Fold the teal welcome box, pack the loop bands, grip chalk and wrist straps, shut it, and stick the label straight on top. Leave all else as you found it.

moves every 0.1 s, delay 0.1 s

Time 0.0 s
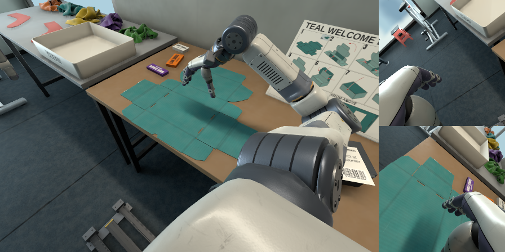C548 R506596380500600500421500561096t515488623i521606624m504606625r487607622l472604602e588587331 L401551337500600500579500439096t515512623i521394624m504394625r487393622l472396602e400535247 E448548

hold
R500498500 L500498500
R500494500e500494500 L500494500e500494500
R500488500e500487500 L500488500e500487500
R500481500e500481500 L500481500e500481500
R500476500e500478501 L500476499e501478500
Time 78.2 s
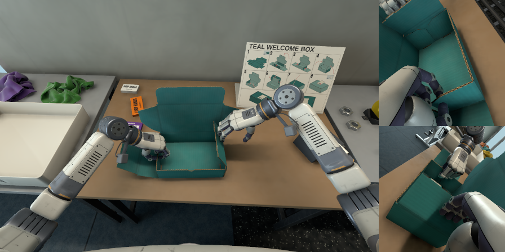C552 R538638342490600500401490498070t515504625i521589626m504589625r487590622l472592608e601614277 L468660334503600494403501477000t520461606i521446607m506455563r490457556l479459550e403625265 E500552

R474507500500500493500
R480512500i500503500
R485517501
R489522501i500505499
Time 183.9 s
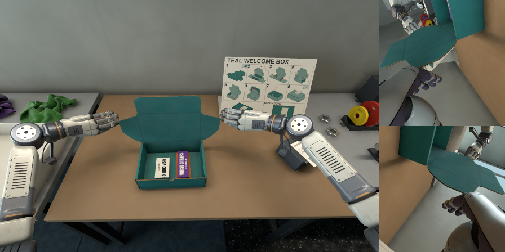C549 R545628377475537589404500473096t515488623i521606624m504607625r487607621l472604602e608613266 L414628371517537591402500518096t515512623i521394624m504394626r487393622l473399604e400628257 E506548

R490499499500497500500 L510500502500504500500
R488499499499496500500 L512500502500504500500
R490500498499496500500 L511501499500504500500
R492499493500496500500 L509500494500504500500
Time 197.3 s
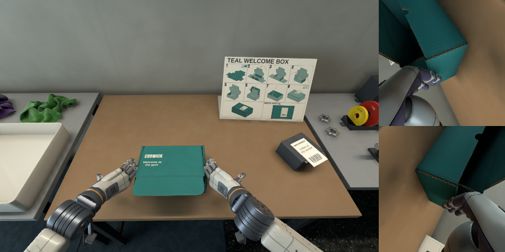C549 R531650328538547580408514535096t515488623i521606624m504607625r487607621l472604602e599629233 L433651328462547580408486464096t515512623i521394624m504392625r487393622l472397603e397619207 E506548

Lm500497499
hold
R503498499 L495498499
R513494499500500500500 L484494496500498501500m501497499
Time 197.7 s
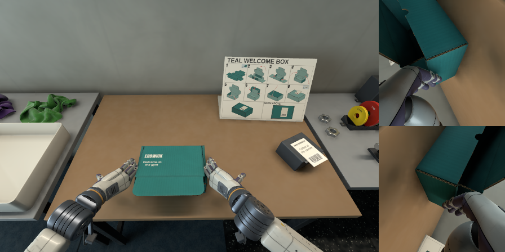C549 R531650328538547580408514535096t515488623i521606624m504606625r487607621l472604602e599629233 L433651328462547580408486464096t515512623i521394624m504393625r487393622l472397603e397619207 E506548

R517493499 L481492495
R512495499m500498501 L488495497m500502501
R504498499500500499500m499497501
L499500500500499500500m499503501
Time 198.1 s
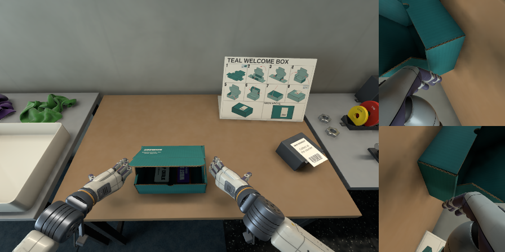C549 R535648328538547580407514535096t515488623i521606624m505609624r487607621l472604602e604626232 L428648326460546579408485463096t515512623i521394624m505391624r487393622l472397603e393615206 E506548

L499500500
R499498500500501501500 L500497502499500500500m500501500
R496484499497502506500 L502483516494502497500
R491468499494504512500 L506468531489503494500
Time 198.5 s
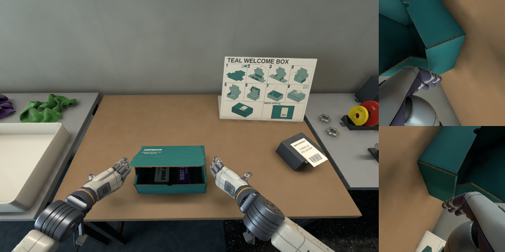C549 R535648328538547580408514536096t515488623i521606624m504607625r487607621l472604602e604626232 L428648327460547579408485463096t515512623i521394624m504394625r487393622l472397603e393615206 E506548

R488460501493505515500 L509462539486504493500
R485461502493506515500 L512465538485504492500e471490577
R484463501493506515500 L514470535485505492500e481489572
R483465500493506515500 L516476531486505492500
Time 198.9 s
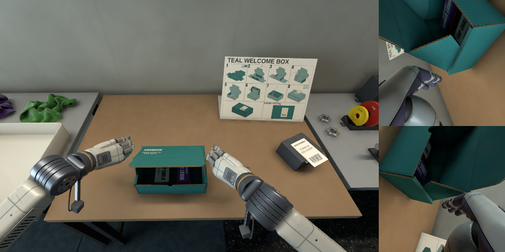C549 R530633327532561572409499541096t515488623i521606624m504607625r487607621l472604602e601627238 L432634341470565570405488470096t515512623i521394624m504394625r487393622l472397603e380612232 E506548

R481469500493506516500 L518484528486505493500
R480474501493506516500 L519491526486504492500
R478479501493505515500 L522497524486504492500
R477481502493505515500 L525500522486505492500
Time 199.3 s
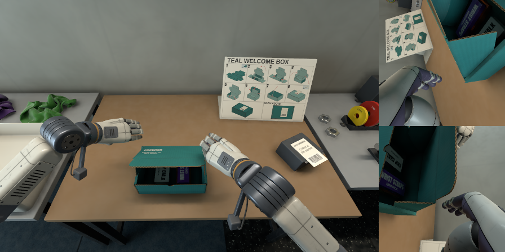C549 R523623327524573564414486548096t515488623i521606624m504607625r487607621l472604602e590632247 L439629350480579559403492477096t515512623i521394624m504394625r487393622l472397603e378610256 E506548

R475483503493506515500 L529505520485505492500
R473484505493506516500 L532509519485505492500
R470485506493506516500e466503521 L536514519485505492500
R468485507492505516500e475497527 L539518518485505492500
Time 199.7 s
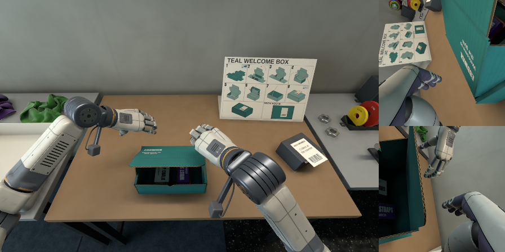C549 R511615328510584554423472558096t515488623i521606624m504607625r487607621l472604602e576635254 L452632359494592539401500486096t515512623i521394624m504394625r487393622l472397603e387613274 E506548

R466487509492505516500e483492531 L541524515485504492500
R464488510493505516500e486490531 L544529513485504492500
R462491510493506516500e486490528 L546535511485504492500
R460492510492506516500e485489527 L545536509486505492500
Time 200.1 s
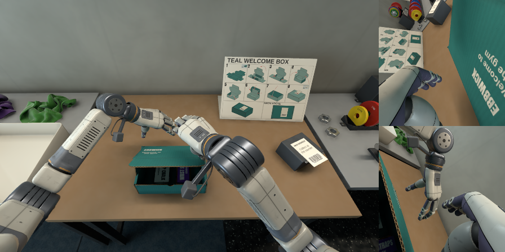C549 R496610331495590544435463567096t515488623i521606624m504607625r487607621l472604602e568633265 L470642364507598519401508491096t515512623i521394624m504394625r487393622l472397603e402616287 E506548

R457494511492506517500e487487527 L531525505491503494500
R459496511493505516500e491486525 L512510502
R472498507496503511500e496490516
hold
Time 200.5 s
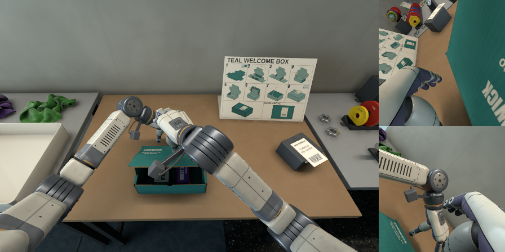C549 R479608335478591536449458576096t515488623i521606624m504607625r487607621l472604602e562628276 L480651366514599508401514493096t515512623i521394624m504394625r487393622l472397603e414619292 E506548

hold
hold
L500500500
hold
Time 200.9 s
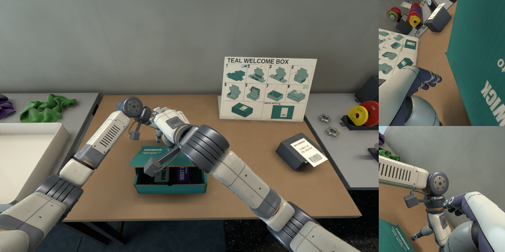C549 R478608336477591535450458576096t515488623i521606624m504607625r487607621l472604602e562627278 L480651366514599508401514493096t515512623i521394624m504394625r487393622l472397603e413619292 E506548

hold
R500500500 L499500500
hold
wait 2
R500505496e507498502 L500505494
